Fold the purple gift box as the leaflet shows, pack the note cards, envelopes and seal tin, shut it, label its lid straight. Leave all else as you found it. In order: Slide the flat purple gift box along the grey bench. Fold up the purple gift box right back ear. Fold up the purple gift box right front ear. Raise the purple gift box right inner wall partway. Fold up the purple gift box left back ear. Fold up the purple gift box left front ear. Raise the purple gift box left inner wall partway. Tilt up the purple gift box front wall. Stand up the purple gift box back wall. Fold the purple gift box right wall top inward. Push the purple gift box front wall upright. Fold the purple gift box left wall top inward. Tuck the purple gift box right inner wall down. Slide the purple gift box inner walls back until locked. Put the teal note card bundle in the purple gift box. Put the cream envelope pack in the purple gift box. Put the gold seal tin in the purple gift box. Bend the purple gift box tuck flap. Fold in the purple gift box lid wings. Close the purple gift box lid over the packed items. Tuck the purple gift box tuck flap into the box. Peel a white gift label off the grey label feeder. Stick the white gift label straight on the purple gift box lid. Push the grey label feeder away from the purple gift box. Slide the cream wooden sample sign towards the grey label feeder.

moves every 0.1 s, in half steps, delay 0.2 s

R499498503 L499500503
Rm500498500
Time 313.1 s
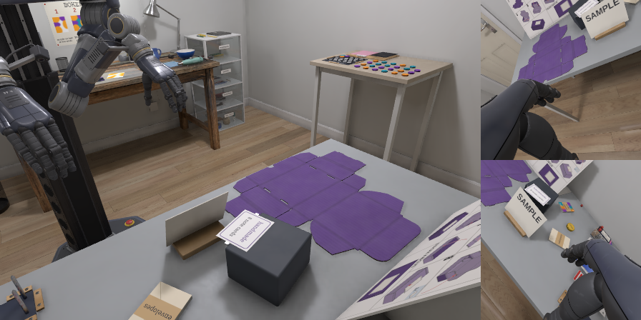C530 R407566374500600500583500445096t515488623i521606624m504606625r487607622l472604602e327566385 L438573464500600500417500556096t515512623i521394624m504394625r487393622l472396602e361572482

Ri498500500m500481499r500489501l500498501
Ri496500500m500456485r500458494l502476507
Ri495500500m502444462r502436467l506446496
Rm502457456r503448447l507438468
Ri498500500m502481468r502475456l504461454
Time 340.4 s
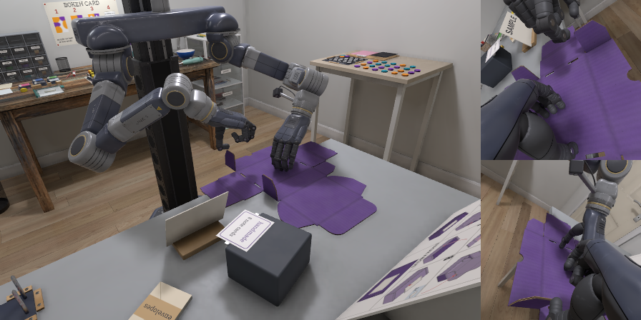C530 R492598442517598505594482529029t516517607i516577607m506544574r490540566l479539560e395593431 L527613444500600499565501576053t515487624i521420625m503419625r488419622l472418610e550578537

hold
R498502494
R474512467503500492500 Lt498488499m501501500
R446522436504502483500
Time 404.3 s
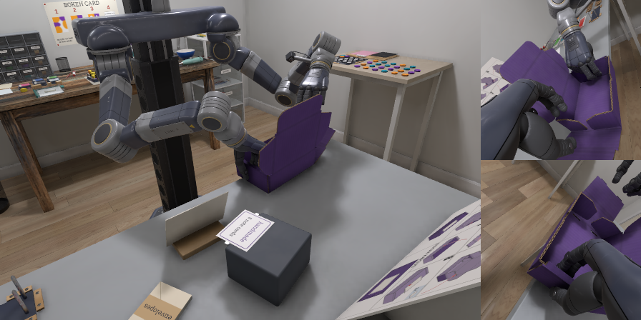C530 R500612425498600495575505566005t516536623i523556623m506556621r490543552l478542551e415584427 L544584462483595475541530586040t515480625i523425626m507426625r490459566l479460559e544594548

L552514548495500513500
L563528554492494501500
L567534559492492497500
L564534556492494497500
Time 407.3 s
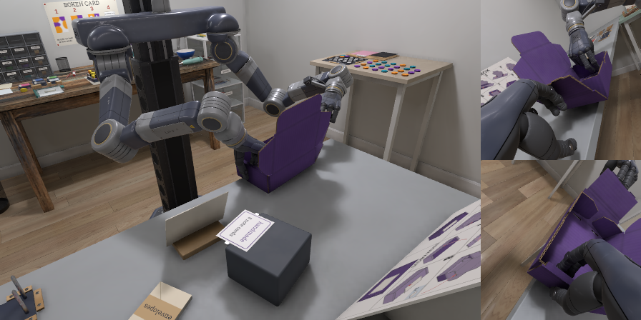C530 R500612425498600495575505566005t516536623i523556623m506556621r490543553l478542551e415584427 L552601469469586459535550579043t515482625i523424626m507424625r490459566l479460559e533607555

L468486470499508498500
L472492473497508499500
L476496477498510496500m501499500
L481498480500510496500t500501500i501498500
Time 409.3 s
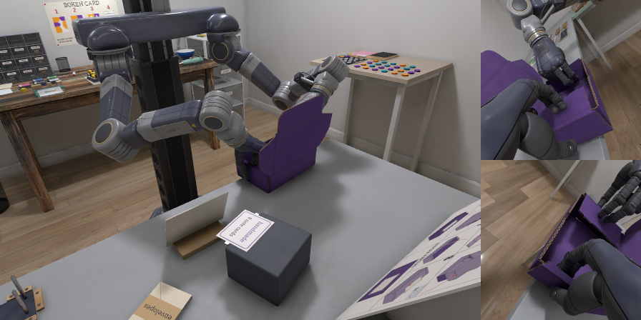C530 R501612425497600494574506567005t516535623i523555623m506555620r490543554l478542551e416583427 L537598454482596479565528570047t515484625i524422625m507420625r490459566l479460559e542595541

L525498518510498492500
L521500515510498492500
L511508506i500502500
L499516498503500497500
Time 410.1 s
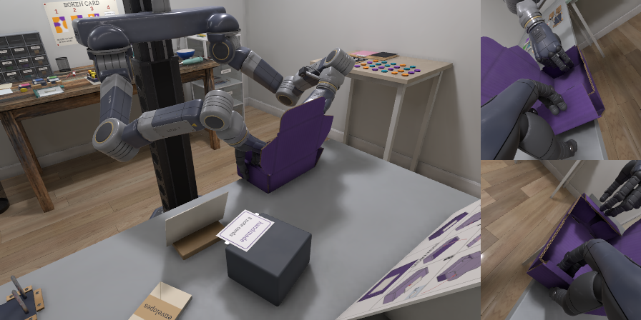C530 R501612425497600494574507567005t516535624i523555623m506555621r490544554l478542551e416583427 L543600458488598486565518574046t515484625i524424625m507422625r490459566l479460559e544593542

L495528498i500499501
L497534497
L497538497
L496542495
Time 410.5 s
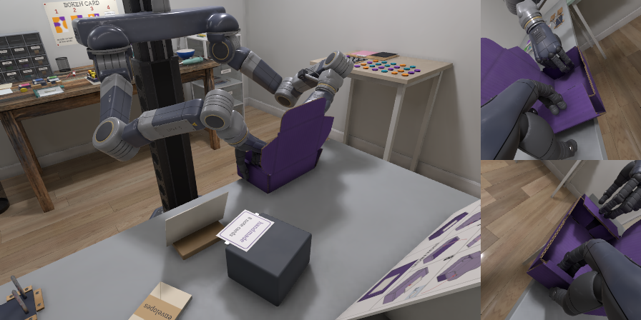C530 R501612425497600493574507567005t516535624i523555623m506555621r490544554l478542551e416583427 L543601457487598485565520573047t515484625i524421625m507422625r490459566l479460559e543594542

L496542495i500504501
hold
L497542497i500505502m499501501
hold
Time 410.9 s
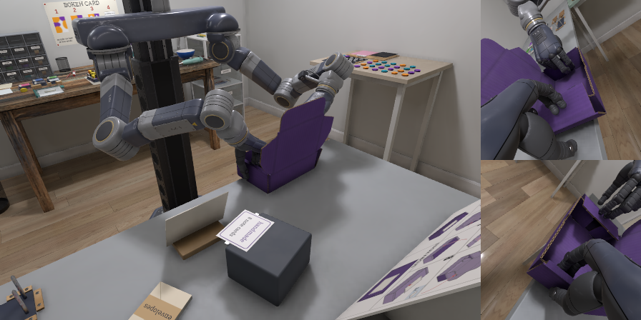C530 R501612425497600493574507567005t516535624i523555623m506555621r490544554l478542551e416583427 L542601457486597483565523573048t515484625i524420625m507422625r490459566l479460559e542595542

Rt503531485i499491496m500497499 L496540495i499506502
R496516495t502524490i499494498m500501501 L494532496i499507500
R498512494t501520492i499497498m500503501 L494522496m500501500
R498510494t501517494i499498499m500504501 L493512494i500507500
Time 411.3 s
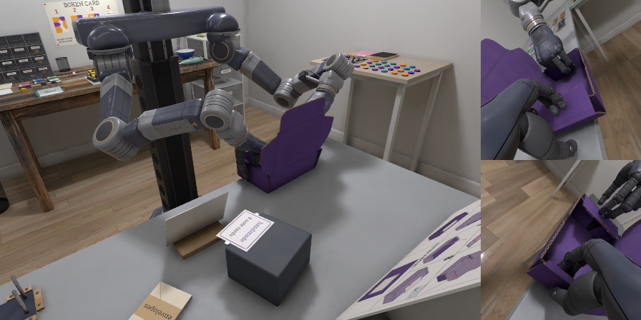C530 R501612425496600493574507567005t516535624i523555623m506555621r490544555l478542551e416583427 L543601457485597482565523573047t515484625i524420626m506423626r490459566l479460559e542595542

R500506494t500514495i500499499 L493504494i500507500
R500506494506506500500t500513496i500499500m500503501 L491504495
Rt500512496m500503501 L491508493m500499500
Rt500511496i500500501 L491514495i500501500
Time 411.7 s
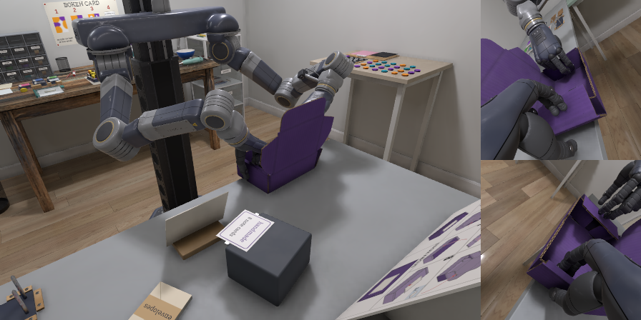C530 R501612425496600494574507567008t516534624i522556623m506558622r490544555l478542551e416583427 L542600457487598485565520573045t515484625i523425626m506424626r490459566l479460559e543594541

Rt500511497i500501500m500502501 L495522498i500499500
Rt500510497 L496528500i500497500
L497536499i501497500
L497542499i501497501
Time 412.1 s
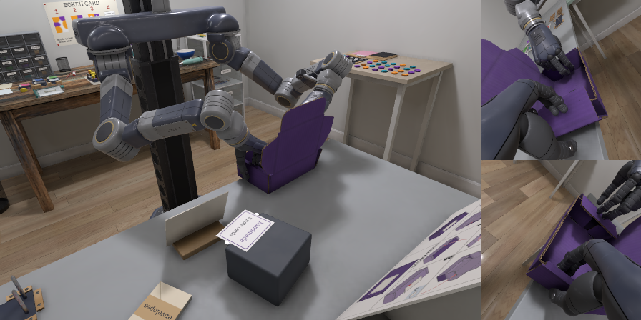C530 R501612425497600495574506566011t516533624i523557624m506561623r490544555l478542551e416583427 L541600456487598485565519573044t515484625i523427625m506423626r490459566l479460559e543594541

Rt500510497 L497546499i501496501m501501500e495512509
Rm500501500 L497546497
Li501495502
L495546498i500495502m500502501
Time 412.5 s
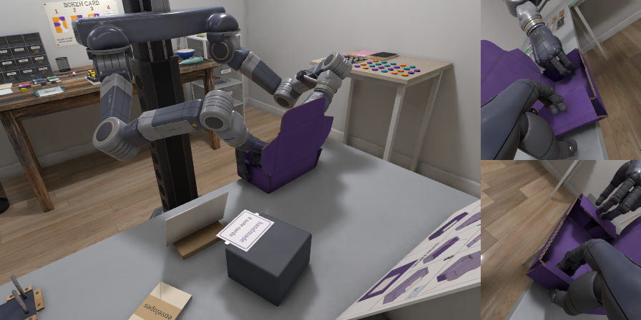C530 R501612425497600495575506566011t516533624i523557624m506562623r490544555l478542551e416583427 L541601456486598483565522573045t515484625i524426624m506421625r490459566l479460559e542594542

Rt500510497
R501502497500500500500 L501502497500500500500i500494502
Li500493503
hold
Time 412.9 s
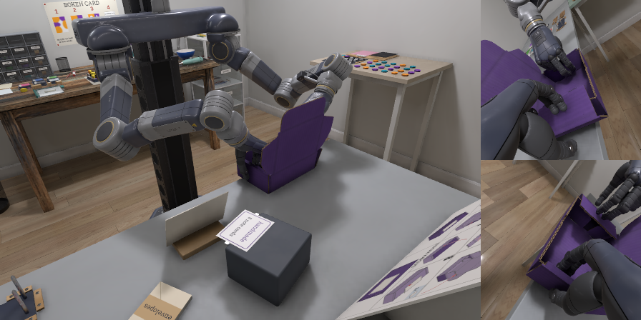C530 R501612425497600495575506566012t516533624i523557624m506563623r490544555l478542551e416583427 L541601456485597482565523573046t515484625i524425624m506421625r490459566l479460559e542595542

Rt500509497
Li500499500
Rt500510497m500499500 Li500501500
R496504500504502500500 L494520502507500495500
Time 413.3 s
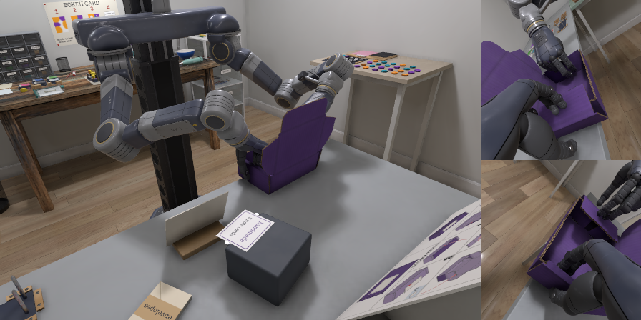C530 R501612425497600494574507567011t516534624i523557624m506563623r490544555l478542551e416583427 L542601455485597482564524573048t515484625i524419627m507422626r490459566l479460559e542595542

R493506499507502501500 L489540505511500491500i500502500
R493508499507502501500 L490546506513502490500i500504499
L493544505i501507499m500505500
L495544504511502495500i501510499m500507501
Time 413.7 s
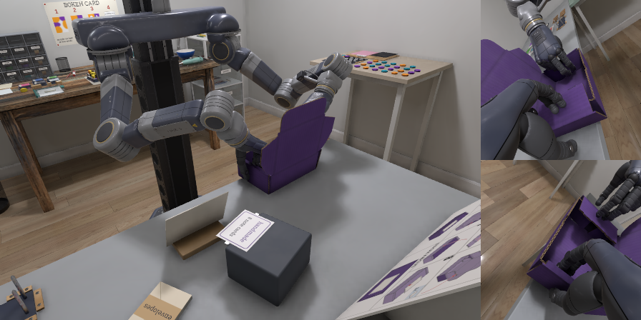C530 R501611425496600496574506566011t515534624i523557624m506562623r489544555l478542551e417583427 L541601455487598483564522573051t515484625i523416626m506419625r490459566l479460559e542595542

Li501512499m500508501
L498542505i501513499m501508502
R496508495 Li501514499m501508502
R496508495502504499500t501509497 Li501515499m501509502
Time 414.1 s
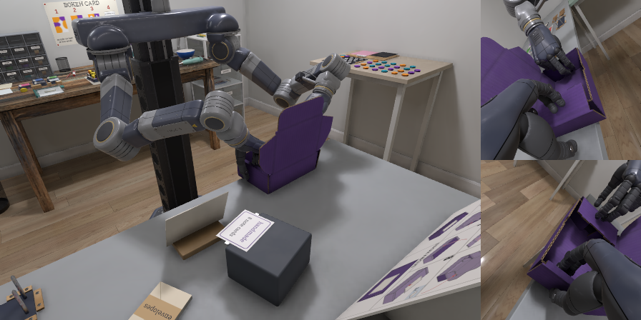C530 R501611425496600496574505567011t515534624i523557624m506562623r490544555l478542551e417583427 L541601455487598482564522573052t515484625i523415625m506419624r490459566l479460559e542595542

R495506498496506495500t500506499i501501501m500501501r500500502l501500501 Li501516499m500509503
R496502500491508493500t500499499i501505501m500503501r500498505l501499503 Li501517499
R498500501488510492500t499495500i501507501m500503501r501495508l501497506 Li500517499m500509503
R499498503485510491500t499499500i500503501m500498501r501496509l501498508 Li500516499
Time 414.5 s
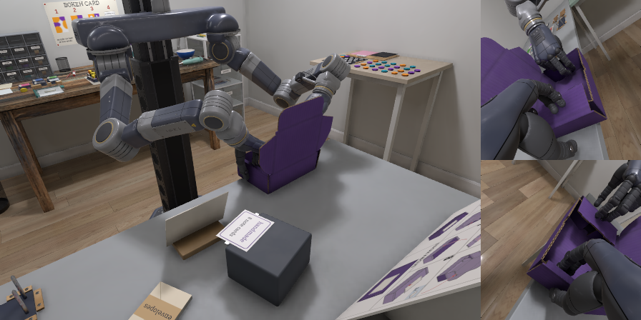C530 R501611425498600493576506565011t516535624i523558624m506562624r489544556l478541551e414584427 L540601455487597482564523573049t515484625i524419625m506421624r490459566l479460559e542596542

R500500504485508491500t499498501i500502501
R502500504486506493500t500499501i500501501
R503500503490502496500m500495500 Lm501507502
R503500503493500499500i500501500 Li499514498
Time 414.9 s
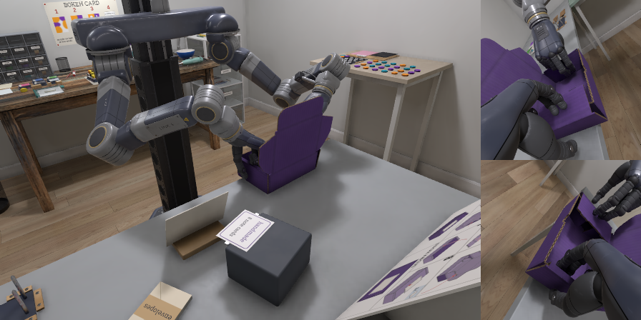C530 R500610425504598482580508559016t515532624i524563626m506561625r490540564l479539559e410587428 L540601455487597482564522573047t515484625i524422626m506423625r490459566l479460559e542595542

R503500503495500498500m500495500 Lm501506502
R501500502497500497500t501508498i500495499m500497499l500500499
R497500497500500496500t502523492i499488496m500491495r500501498l500500497
R496500495504500494500t504534484i497482493m499485491r500500497
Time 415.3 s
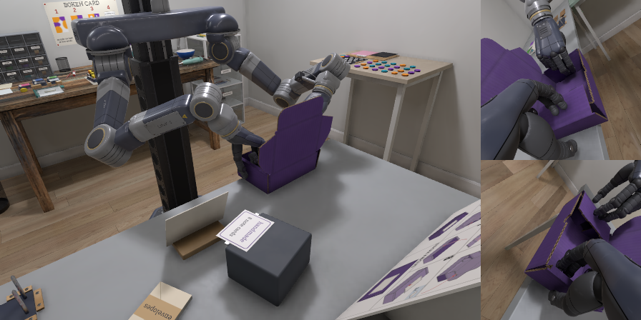C530 R501610425506597477580509559016t515531625i524564626m506558626r490540566l479539560e409587428 L540601455487597482564522573046t515484625i524422626m506423625r490459566l479460559e542595542

R498500496506500493500t504531484i497484493m499483490l501500497 Lm501505503
R498498496506500493500t504529485m499482490r500500497l501501497
R497498497504502494500t504528486r500500497
R496500495504502494500l500500498
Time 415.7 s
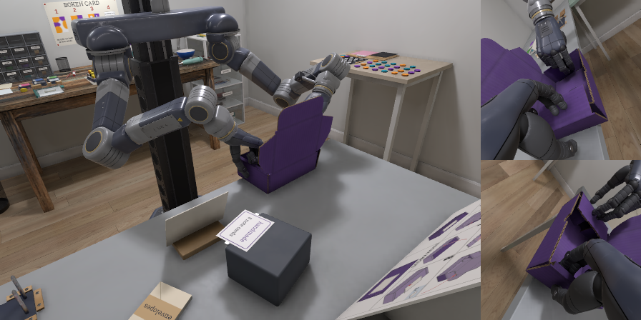C530 R500610425511597480581503559003t515539622i522558624m506558625r491540563l479539557e407590429 L540601455487597482564522573046t515484625i524422626m506423625r490459566l479460559e542595542

Rr499500497l500500498
Lm501505502
Rm500481489r500501497l500501498 Li498513497
hold
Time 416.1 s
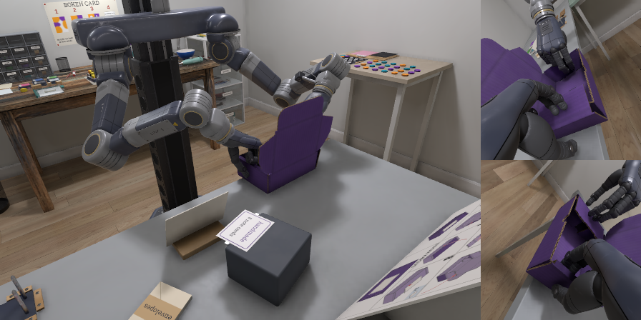C530 R500610425514597482581499559003t515540622i522558624m505559625r490540560l479540554e406591430 L540601455487597481564522573046t515484625i524423626m506423625r490459566l479460559e542595542

hold
Rt503527486i498485494r500501499l500501499
Li499511499
Li499510499
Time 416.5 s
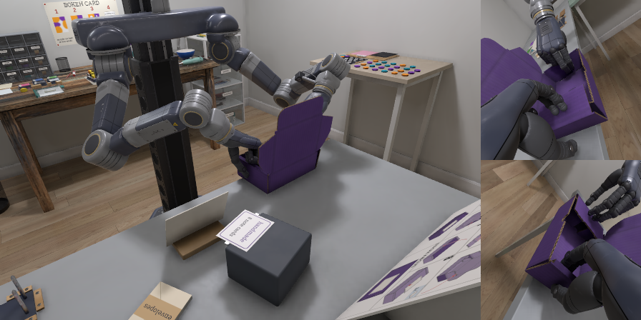C530 R500610424514597482581499559003t516540622i523558624m509558625r490541557l478542552e406591430 L540601455487597482565522573045t515484625i524425625m506423625r490459566l479460559e542595542

Rt502524488i498486494m496484491r499501499 Li499509499
R500502496504500509500t502520492i499488496m496486493l500500499
R502506495509500518500t501516493i499490496m497487493r499501499
R503510497511502521500t501514495i499491497m498488495r500501499 Li499508500m502505502
R503516497510502520500t501513495i498492497m499488494
R502522495509500516500t501512496i499493498 Li499507500
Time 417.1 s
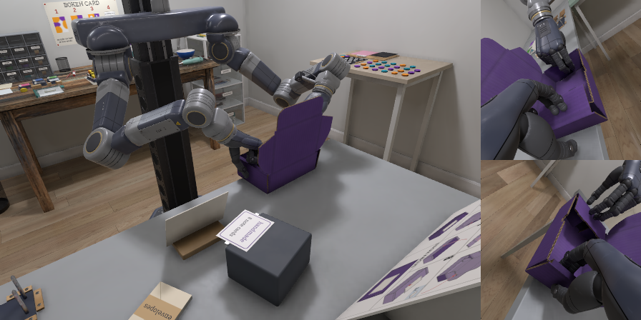C530 R500610424507599487581502559004t516540622i524558624m507559625r490542556l478542551e410588428 L540601455487597482565522573045t515484625i524425625m506422625r490459566l479460559e542595542

R500526496509500511500t501511496i499494498m500490496e510492498 Lm502506501
R500532496508502510500i499495498m499492497
R500536494508502510500t502514495m499494498 Li499507499
R498538494508502510500
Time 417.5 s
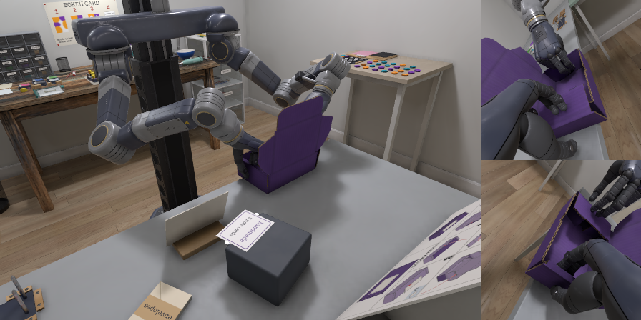C530 R500611425499600493580505559004t515537623i523557624m506557624r490543554l478542550e413585427 L540601455487597482564522573046t515484625i524424626m506421626r490459566l479460559e542595542

R497540493508502510500 Lm501507500
Rt502514495i500497499 Li500507499
R497540493
Li500506500
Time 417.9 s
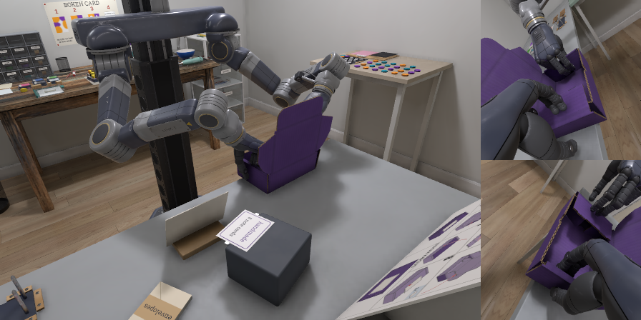C530 R500611425498600495580505559005t515536623i523556623m505556623r490543553l478542550e414584427 L540601456487597482564522573046t515484625i523424625m507421626r490459566l479460559e542595542

Lm501508500
hold
R497536493507502506500t503524490i499493497m500491496r500500503l501500501 L505540502513504495500t500499499i501503500m500505500
R497532493509498505500t505532484i498489495m500487493 L514528498510508498500m500506500
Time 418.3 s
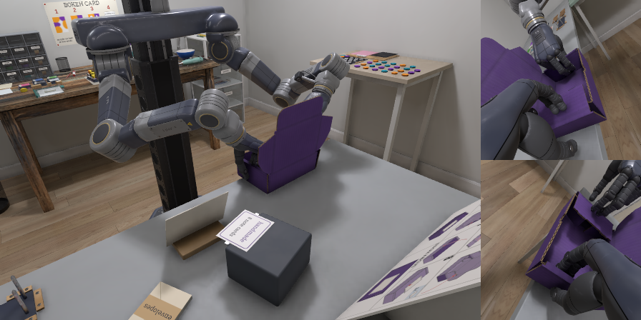C530 R501611425497600494580506559005t515536623i523556623m505555623r490543553l478542550e414584427 L540601456487597482564522573047t515484625i523423625m507421625r490459566l479460559e542595542

R497528493509496505500t505533483i498488495 L518516497506510500500t500497499i501502500m500503500
R497526493509496505500t505533483m499486493 L514504498503506501500t501491499i500506500m499506499r500500498l500500499
R498524494509498505500 L511498500497500508500t501483497i499509499m498510498r500500497l500500497
L510498504488498518500t502479495i498511498m499511497
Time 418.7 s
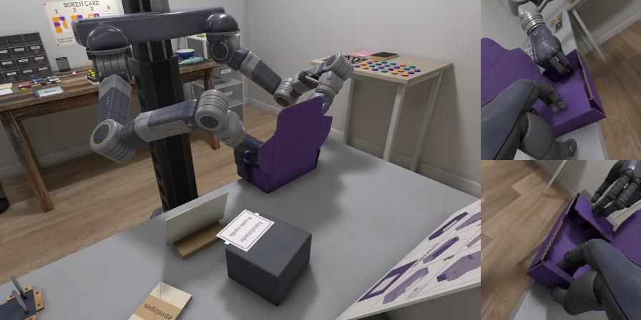C530 R501611425498600495579505562004t515537623i523555623m507555623r490543553l478542551e414584427 L542601456485597483567523570047t515483624i524422625m508420625r490459566l479460559e543594541

L509498507479496524500t499508501i500497500m500498501r500500502l500500501
L509498507476496527500t499515503i500492501m500495502r500500502l500501503e482528520
R496524495504502505500 L503500501480498521500i501489502r500500502
L488504492489500511500i501493501
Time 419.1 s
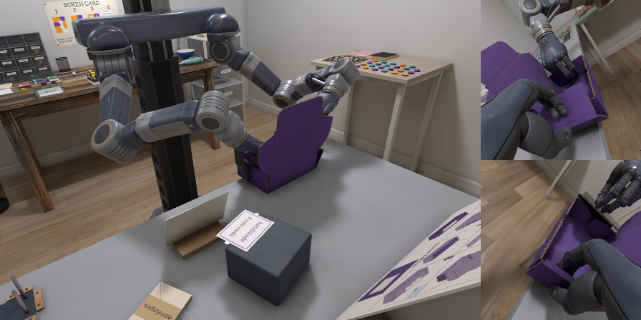C530 R501611425498600496577504563003t516537623i524555624m507555623r490543554l478542551e415584427 L544600457471591472562540568028t516471622i523430624m506428624r490459565l478461558e540598544

L477506486496500506500i501495501
L476506484497500503500
L475506482i500499500
L475504482502502495500i500501500
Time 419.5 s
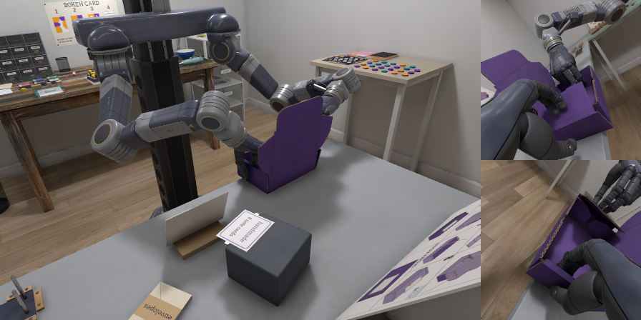C530 R501611425498600496577504563003t516537623i524556624m507555623r490543554l478542551e415584427 L541600455463586465557551564046t515483625i524420626m506424625r490459566l478461560e537602543

L475504482504504490500i500503499
L475504480505506487500i500503499m500499500
L478506483509506485500i500503500
L487506490513504478500
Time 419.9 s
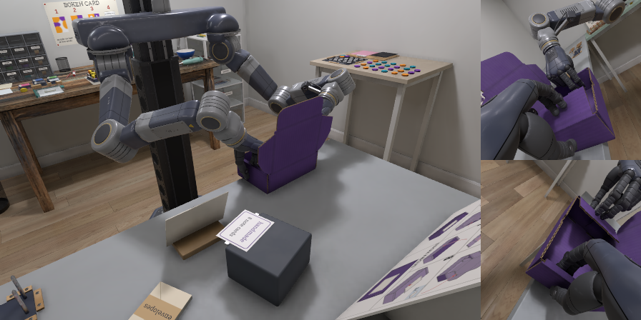C530 R501611425498600496577504563003t516537623i524556624m507555623r490543554l478542551e415584427 L536601452467588466561547564045t515483625i524422626m506424625r490459566l478461560e537601541

L491506493513506473500
L491506495515506472500
L490510496514506475500t500499500
L490510497510502477500e512484497
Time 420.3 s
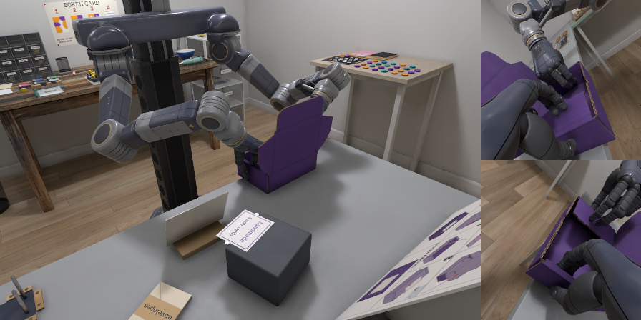C530 R501611425498600496577504563003t516537623i524556624m507555623r490543554l478542551e415584427 L534602450479594474569533564044t515483625i524424626m506424625r490459566l478461560e539598539

L493510499506502478500i500501500m500501500
L494512500506502478500
L491514499506500478500t500497500i500503500
L493514499507500480500t501492499i499505499m500503499r500500499l501499499
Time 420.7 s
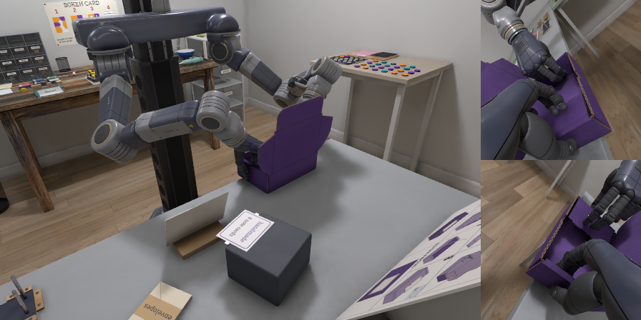C530 R501611425498600496577504563003t516537623i524556624m507555623r490543554l478542551e415584427 L533604450498598483575513564044t515482625i524424626m506424625r490459566l478461560e542594537

L496516500505500481500r500500498l501499498
L496516500504500479500t500493498i500505499m500504499r500500497
L496516500504500483500t501494499m500502500l500500498
L497516499504500488500t501494499m500502500
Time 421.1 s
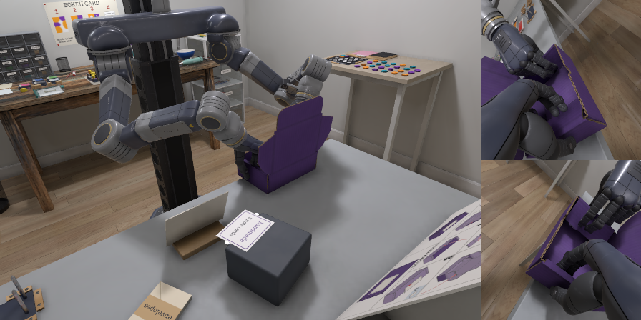C530 R501611425498600496577504563003t516537623i524556624m507555623r490543554l478542551e415584427 L532607450513598487576498565037t515479624i523427625m506427624r490459564l479461558e542593537

L499518498503500490500t501492499i500502500m500502500
L499516498501502493500t501491499i500503500m500503500
L499514498500502496500t501490499i500503500r500499499l500500499
L499510498501500497500t501489498i500504500m500503500
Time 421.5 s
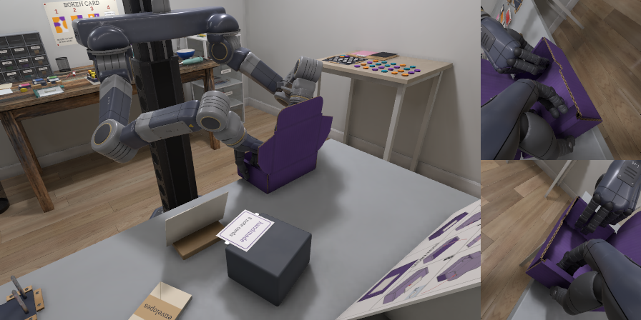C530 R501611425498600496577504563003t516537623i524556624m507555623r490543554l478542551e415584427 L533609451523597489576490565032t515477624i524430625m506429624r490460563l479461557e542593537

Lt501487497i500504499m500504499
L499504498t501486497i499505499m500504499r500500499
L502504499t502485497i499505499m500504499l501499499
Lt502485496i499506499m500503499r500500499
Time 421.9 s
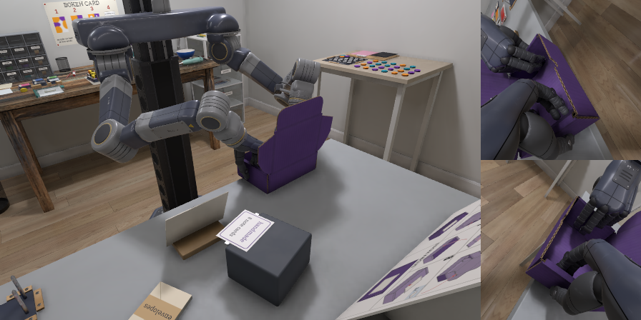C530 R501611425498600496577504563003t516537623i524556624m507555623r490543554l478542551e415584427 L533610451525596489575488564026t515474624i524433624m506434624r490459562l478461556e542593537

L502502499499500503500t502485496i499507499m500504499r500500499
L502502499496500506500t502484496i499507499m500505499l500500499
L503502501494500507500t502484495i499508498m500506498r500500499
L505502502492500507500t502483495i499510497m500507497
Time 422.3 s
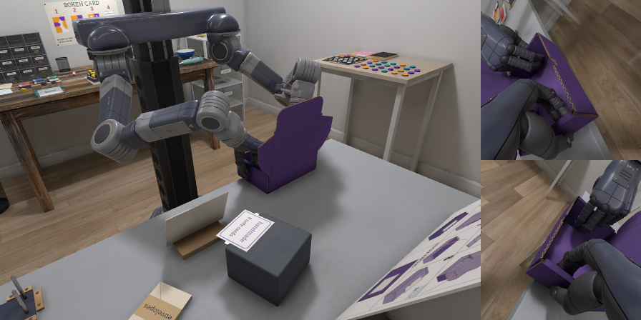C530 R501611425498600496577504563003t516537623i524556624m507555623r490543554l478542551e415584427 L534610451524596489576489564021t515470623i523434625m506435624r490459561l479460555e542594538

L505502502493500509500t502482495i499511497m499509497r500499499
L505502502495500509500t502482495i499511497m499509497
L505502502496500506500t503481494i499512496m499510496r499499499l500499499
Lt503480493i499514496m500512495
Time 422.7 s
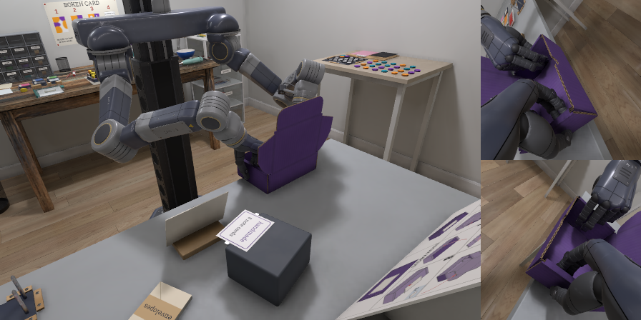C530 R501611425498600496577504563003t516537623i524556624m507555623r490543554l478542551e415584427 L535610452519597484576495565018t515468623i523435625m506435624r490459560l479460554e541596540

Lt503480493i498515496m500513495r500500499
hold
Lt503478492i498516495m499514494r500500499
L500502500t503476491i498515495m499513494r500500499l500500499
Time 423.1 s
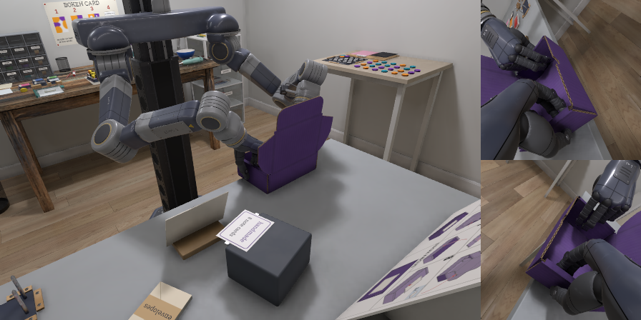C530 R501611425498600496577504563003t516537623i524556624m507555623r490543554l478542551e415584427 L535610452517597482576499565016t515466623i524435625m506436624r490458559l478459553e541597541

Lt504476490i498514495m499513494
Lt504477490m500511495r500500499
Lt504476490i499511496m500511495r500499499
L496502495505500502500t504478490i499510496r500499498l501499499
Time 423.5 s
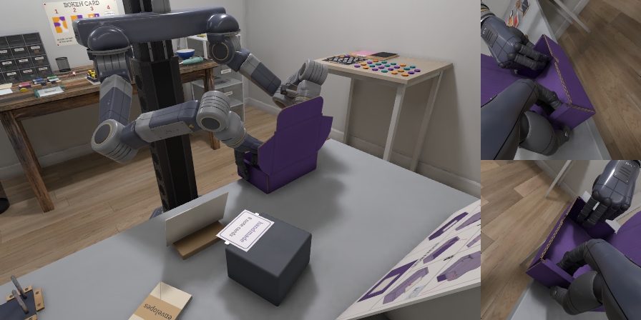C530 R501611425498600496577504563003t516537623i524556624m507555623r490543554l478542551e415584427 L536610453517597483576498565004t514462622i523443624m505442622r490458558l478459553e541597541

L495506493515500505500t503481493i499508497m500509496
L495512493520500507500t503484494i499507498m500508497
L495516493522500506500t503486495i499506498m499507497l500500499
L495522493517500506500t502487495i499505498m499506498
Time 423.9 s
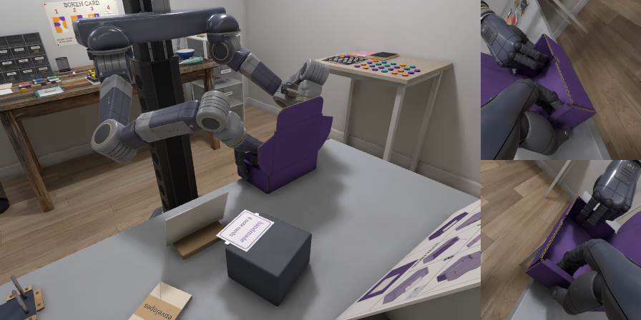C530 R501611425498600496578504563003t516537623i524556624m507555623r490543554l478542551e415584427 L536610452515598489576495565004t515462622i523443624m506443622r490457556l479458551e542593538

L496526495514500507500t502487496i499504499m499504499
L497526497512500508500t502486495i499503499m500501501
L498532496512500508500
L498534496509498507500e498500496
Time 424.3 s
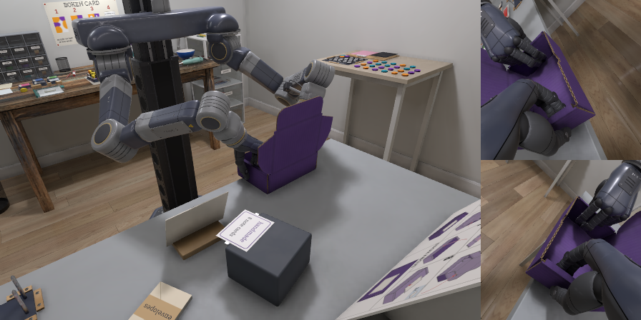C530 R501611425498600496578504563003t516537623i524556624m507555623r490543554l478542551e415584427 L535611452511599499576492565005t514464623i523445623m506444621r490457555l478458551e543591534

L500536496509498507500t503485495
L501536497t503485495
hold
Li500501500
